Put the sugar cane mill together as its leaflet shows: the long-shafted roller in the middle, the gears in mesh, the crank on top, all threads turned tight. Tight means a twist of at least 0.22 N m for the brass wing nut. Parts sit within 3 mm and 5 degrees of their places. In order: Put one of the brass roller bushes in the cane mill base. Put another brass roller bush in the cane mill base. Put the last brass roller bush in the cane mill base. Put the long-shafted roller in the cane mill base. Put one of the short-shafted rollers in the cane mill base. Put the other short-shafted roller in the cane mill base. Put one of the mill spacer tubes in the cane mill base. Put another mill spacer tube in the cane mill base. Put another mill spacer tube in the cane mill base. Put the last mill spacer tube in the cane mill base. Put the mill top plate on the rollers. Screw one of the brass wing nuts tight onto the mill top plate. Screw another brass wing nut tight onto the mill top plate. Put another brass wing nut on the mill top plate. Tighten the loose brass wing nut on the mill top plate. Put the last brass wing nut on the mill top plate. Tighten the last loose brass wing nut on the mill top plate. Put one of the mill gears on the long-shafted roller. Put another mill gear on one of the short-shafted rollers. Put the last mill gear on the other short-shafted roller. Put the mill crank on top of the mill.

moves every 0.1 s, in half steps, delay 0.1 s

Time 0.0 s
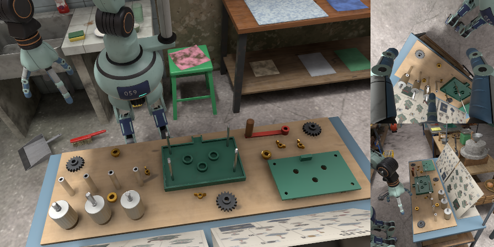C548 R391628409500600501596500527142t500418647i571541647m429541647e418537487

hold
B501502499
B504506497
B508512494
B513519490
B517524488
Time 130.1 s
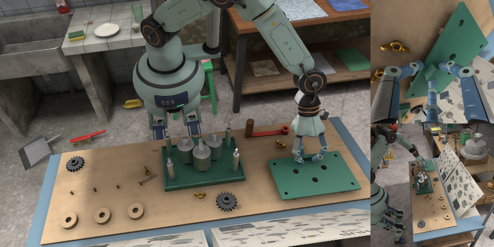C548 R582686377506590458512457410034t500471647i519512647m480512647e523573441

Rt500506498i495496497m506497497
Rt500515494i485491491m516490491
Rt500522490i476485484m525485484
Rt500522490i476484484m524484484
Rt500522491
Ri484485487m516485487
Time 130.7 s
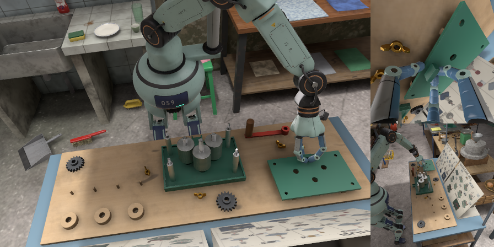C548 R582687377506591458512458410019t500474645i508511643m492511643e523573440

hold
hold
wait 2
R502494500
R502492500
hold
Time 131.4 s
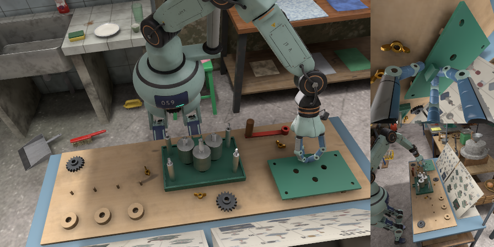C548 R582687377506591459512458410019t500473646i507511642m493511643e523573440

hold
hold
R498478502
R496460502
R482448503
R465440508
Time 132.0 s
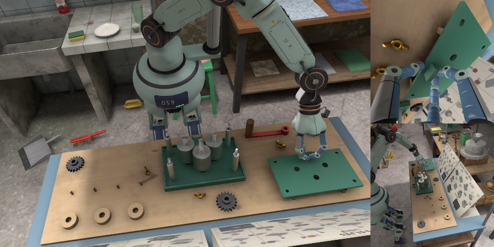C548 R581682378506591459512458410019t500473646i507511642m493511643e520569442

R451430509
R443422511
R437420510
R435420510
R433424512
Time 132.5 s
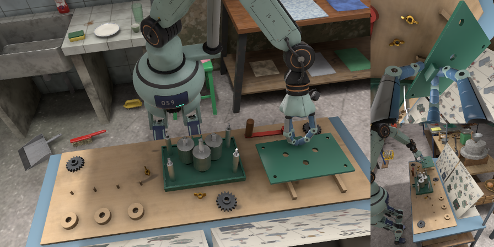C548 R567663380506591458512458410019t500473646i507511642m493511642e504553450

R429428512
R421436514
R415448515
R409462515
R405474515
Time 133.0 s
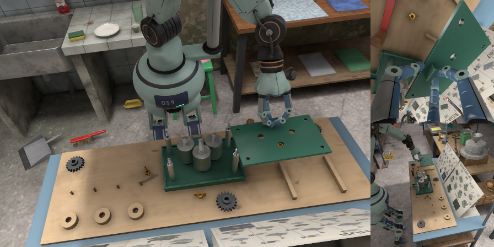C548 R546647384506591458512458410018t500473646i507511642m493511642e486541461

R403486517
R401492516
R403496517
R403494517
R407494517500500502500
